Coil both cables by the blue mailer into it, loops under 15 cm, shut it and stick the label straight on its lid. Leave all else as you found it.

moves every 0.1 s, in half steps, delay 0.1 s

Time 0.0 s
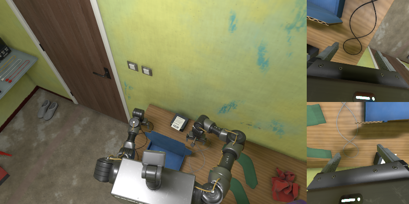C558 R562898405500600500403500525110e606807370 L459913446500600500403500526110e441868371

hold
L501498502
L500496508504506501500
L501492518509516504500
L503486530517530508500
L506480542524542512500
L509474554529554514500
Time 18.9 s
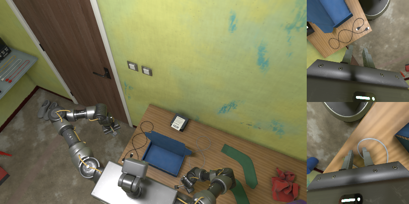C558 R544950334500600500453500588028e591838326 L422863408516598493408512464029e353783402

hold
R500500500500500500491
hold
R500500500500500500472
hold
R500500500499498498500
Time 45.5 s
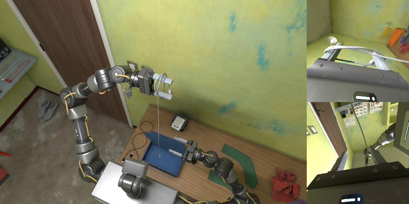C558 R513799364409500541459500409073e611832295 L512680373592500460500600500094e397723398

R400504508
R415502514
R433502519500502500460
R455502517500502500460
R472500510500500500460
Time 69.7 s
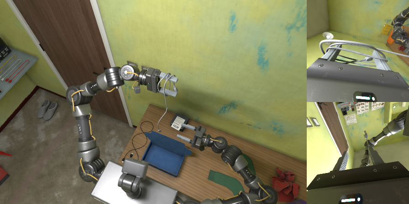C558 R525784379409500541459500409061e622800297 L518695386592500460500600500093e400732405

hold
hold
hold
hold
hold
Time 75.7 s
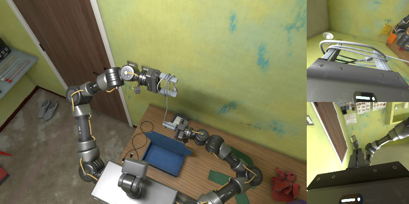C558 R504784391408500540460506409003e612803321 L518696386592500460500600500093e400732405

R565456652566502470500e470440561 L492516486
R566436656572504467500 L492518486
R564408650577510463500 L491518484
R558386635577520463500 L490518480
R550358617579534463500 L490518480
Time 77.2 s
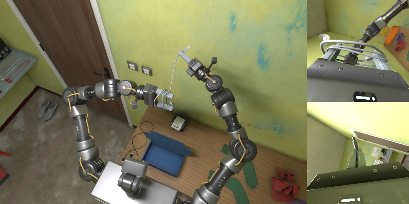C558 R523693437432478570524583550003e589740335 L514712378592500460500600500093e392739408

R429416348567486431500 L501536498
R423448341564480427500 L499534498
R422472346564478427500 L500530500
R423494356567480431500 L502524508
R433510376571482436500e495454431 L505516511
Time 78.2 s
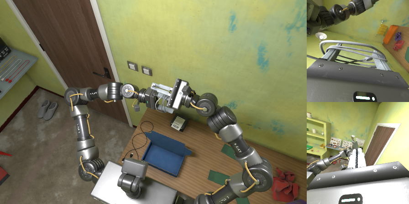C558 R492681377409500541534444576003e588714301 L516722381592500460500600500093e392745411

R489576470590498459500e514502463 L510494520
R494582487588498460500 L511488524
R504584505583500463500 L509480524
R518580534566500470500 L510466526
R529570558548500478500 L512456528
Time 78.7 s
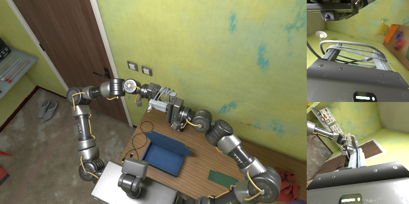C558 R490699371409500541507401515003e592716294 L518720386591500460500600500093e395745412

R534552567527500486500 L514454527
R530532560 L511462522
R516514535 L505476511
R503504512
hold
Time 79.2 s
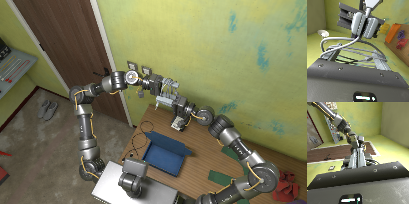C558 R497710384409500541496400493003e595721302 L521711391591500460500600500093e399741411

L494496495
hold
hold
hold
R500502500
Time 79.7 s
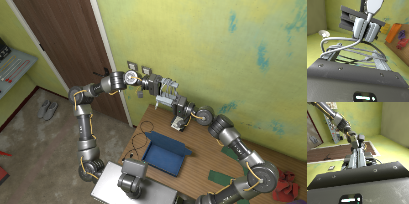C558 R497709384409500541496400492003e595721302 L520711391592500460500600500093e399741411

hold
hold
R497504497500498500510e498496499
R498508499500498500530
R500516500
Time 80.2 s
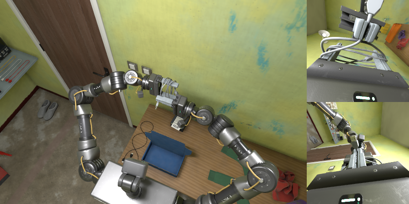C558 R497710384409500541496400492003e595721302 L520711391592500460500600500093e399741411

R500520500498500501540
R500522500498500501539
R499522498500500500525
R498528492
R494534487
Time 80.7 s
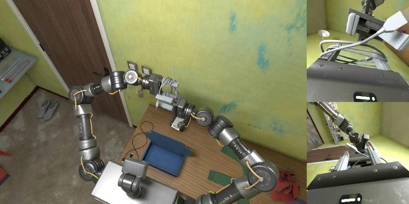C558 R497714384409500540496400493060e596722303 L520710391592500460500600500093e399741411

R489546478
R487556470
R486562465e512510490
R487564462
R495562462
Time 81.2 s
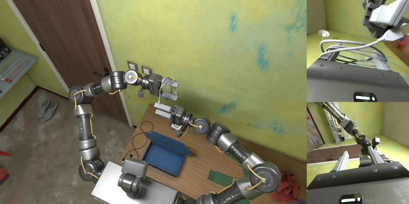C558 R494726379409500541497400492059e599725302 L520711391592500460500600500093e399741411

R510558462
R538552460
R565546458e550544444 L502502499
R586548458495502497500 L502514499498500501500
R593554463489502497494 L499534496497500503500e487512504
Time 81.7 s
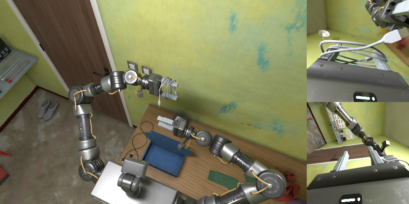C558 R499739370409500541497400492059e607732295 L520711391592500460500600500093e399741411

R592570473477504494500 L489574497491500505500e472536512
R585588486466506491487 L479612500485500506500e462558519
R580602496457508488500e530554445 L472646504481500507500e457582525
R579610500450510485494e527556457 L470660505479500508500e457590523
R581612499448510486500 L471668502478502511500e460594520
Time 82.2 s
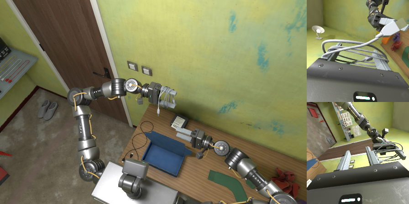C558 R521757363411513543492401512046e617745278 L518730391592500460496600491093e392751414

R586612496448512486493e517542472 L475670499478502511500e464596512
R586614494450512485500e511534482 L476666497478502511500e465596510
R583614491449510483497e510528491 L476668497480500510500e468598505
R574618489453510480500e506520500 L476666497480500510500e476594503
R565624485457512475500e507520504 L478668496482500509500e481592499
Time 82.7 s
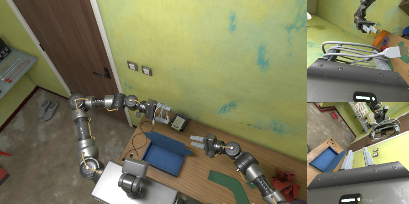C558 R541784362418540540484416553030e621756272 L511770391592500460488596474093e383774417

R554636478464512469500e505512509 L483670492484500511500e491590496
R547644470469512463500e504514515 L490672488486500510500e499590496
R543648462472510460500 L496670485487500512500
R541644461476510459500e504520534 L496666487487500512500e513582494
R536630465479508462500e503516539 L497648488488500510500e528538504
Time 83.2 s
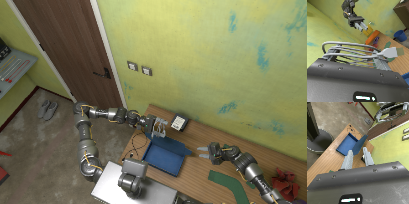C558 R554817357435569531474441576030e623761274 L508811389592502460481590461093e381796417

R530614468480508466500 L495632491490500509500e548502513
R529602471481506470500e501516546 L495618491492500509500e562488521
R533614470478508467500e500526556 L497634490490498509500e568516512
R538630464477510463500 L497654488488498510500e563556503
R539634462476510461500e496544578 L496666487489498512500e551588487
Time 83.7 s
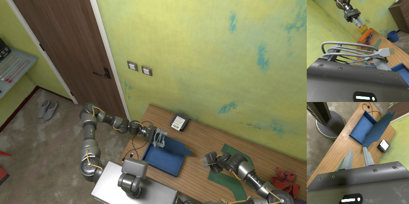C558 R562845349458589520465464587030e623766284 L507844386591505460475585453093e392802419

R536624465477508465500e493550577 L495668489491500513500e539598478
R526592474484506473500e491540563 L496658493496498514500e534592474
R517560480491504482500 L497650497501498516500
R509526489495502489500 L500638500504496520500
R503510495 L501634504509496522500
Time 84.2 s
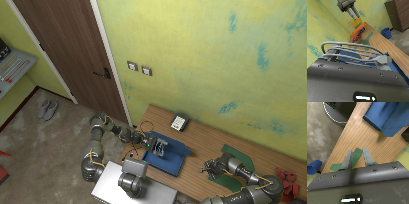C558 R570871342482598507465487593030e622775299 L506882385591512460467579448093e403823414

R500500500 L498624509516496527500
L496618514522494533500e549508496
L493606519531492541500e564478511
L492594521537492548500e572460519
L486586525542490552500e570454519
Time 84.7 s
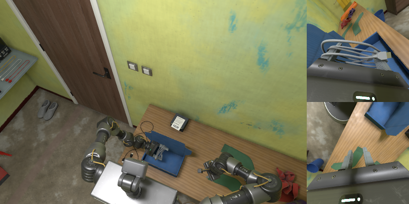C558 R570872341485599506465489593030e621775301 L506912387586538467450575457093e413830411

L481580528543488554500e566462512
L477574529543484556500e553478503
L476566532543484556500e548494494
L473562531543482556500e554506486
L473556529538482553490
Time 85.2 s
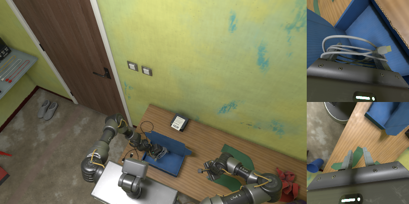C558 R570872341485599506465489593030e621775301 L502931394562578496424559475093e427824413

L475548522532482547490
L480538518524484539490
L484524511516488527490
L490514507509494516490
L492506502504496507490
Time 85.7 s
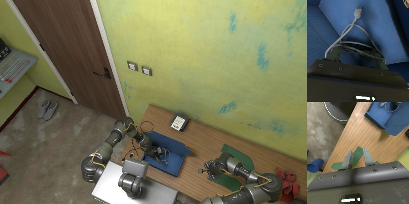C558 R570872341484599506465489593030e621775301 L496942399531592523410536476075e442827407

L498502499501498504490
L499500498501500502490
L502500499500500500490
L500500500500500500490
L500500500500500500490
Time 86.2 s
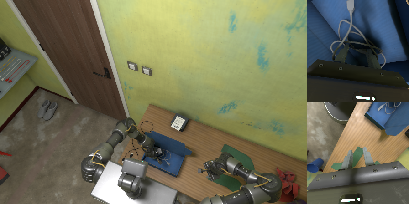C558 R570872341485599506465489593030e621775301 L496943399527593525409533476053e444828406

L499500498500500500490
L500500500500500500490
L500500500500500500490
L500496500
L497488497
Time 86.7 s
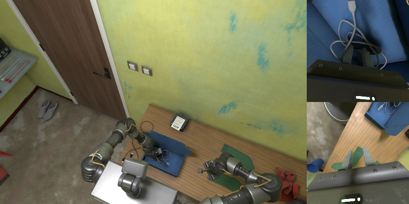C558 R570872341485599506465489593030e621775301 L496943399527593525409533476025e444828406

L491476492
L488462489
L485450485
L485444484
L482442482e473472522
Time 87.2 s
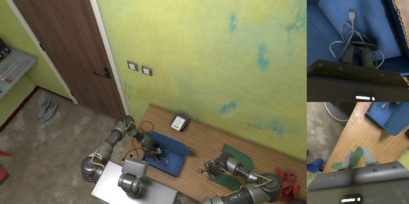C558 R570872341485599506465489593030e621775301 L494936397527593525409533476025e442823409

L482434482e463476523
L478424481
L475418480
L475420480
L481436485e487468514
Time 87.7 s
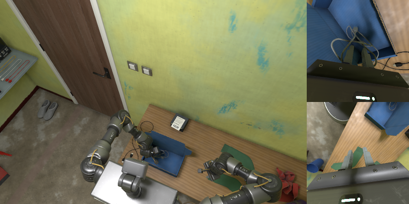C558 R570872341485599506465489593030e621775301 L489919393527593525409533476025e436815414

L486456489e481490507
L494478495e485502504
hold
hold
hold
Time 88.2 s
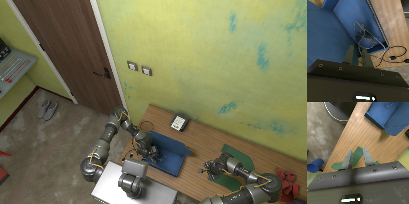C558 R570872341485599506465489593030e621775301 L486909391527593525409533476025e433811416

L499500498
hold
hold
hold
hold
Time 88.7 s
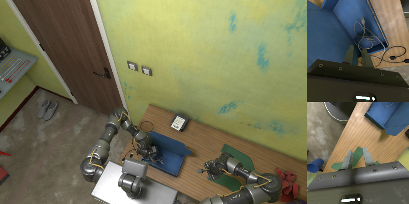C558 R570872341485599506465489593030e621775301 L486909390527593525409533476025e433811416

hold
hold
hold
L482506503496500499500
L458514506489502497503
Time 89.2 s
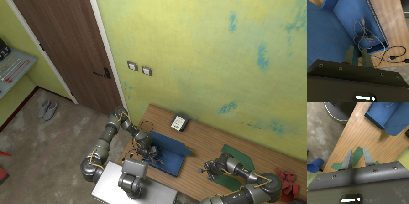C558 R570872341485599506465489593030e621775301 L486909390527593525409533476025e433811416

L420528511480502495500
L394536514474504495505
L386548516471506494500
L403554516471508492500e379498491
L440560509474508491500e465486500
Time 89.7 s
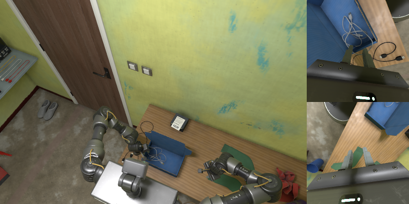C558 R570872341485599506465489593030e621775301 L468916393530595510409531473030e405813418

L473560508481506493500e534482509
L499556504488506495500e552500506
L507548504493504498500e539516499
L508538500e524522495
L506526498
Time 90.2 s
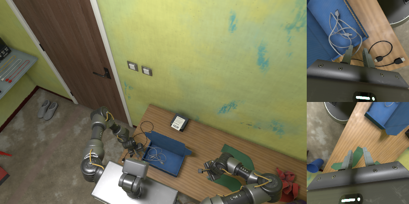C558 R571873341484599506465489593030e621775301 L461930395534594494409532473030e406813418

L503514497
L502506499500500500470
L502502499
hold
hold
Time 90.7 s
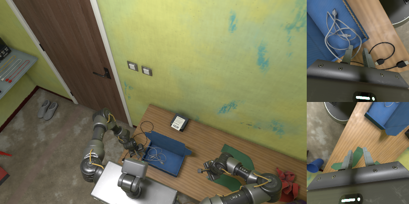C558 R570872341485599506465489593030e621775301 L462934395535594494409532473026e408815417

hold
hold
hold
hold
hold
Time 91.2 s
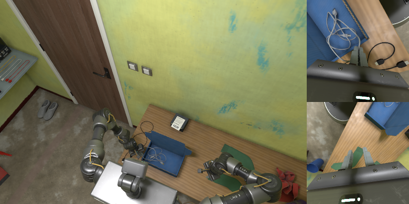C558 R570872341485599506465489593030e621775301 L462934394535594494409532473003e408815417

L502496499
L506494498501498504500e500500500
L514490498502498508500e511498501
L520488496505498511500e523498502
L527488499506500513500e534500501
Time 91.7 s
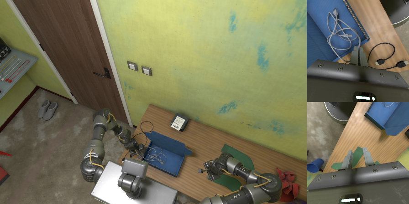C558 R570872341485599506465489593030e621775301 L463933394533594494409530472003e408815417

L532494495506500515500e539508497
L533502492506498515500
L533508491506498515500
L531514493506498515500
L529518494506500515500
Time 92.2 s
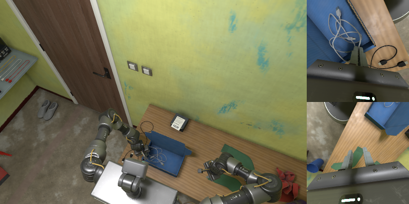C558 R570872341485599506465489593030e621775301 L470932393522598500406521473003e419817417

L526526495506500513500
L520532496505500511500
L514534498505498509500
L513532501504498507500
L510528499504498505500
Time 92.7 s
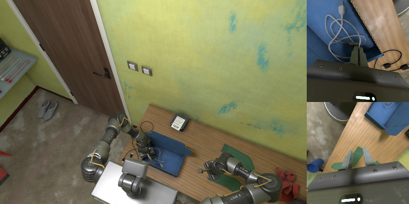C558 R570872341485599506465489593030e621775301 L476938392512599504405513473003e433822413

L508520500504500505517
L504510499
L502504499
hold
hold
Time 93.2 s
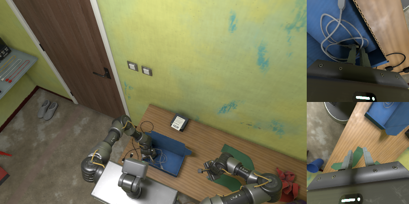C558 R570872341485599506465489593030e621775301 L477942392508599506404510473019e437825410

hold
hold
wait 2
L500496500
L500492500
L500478500
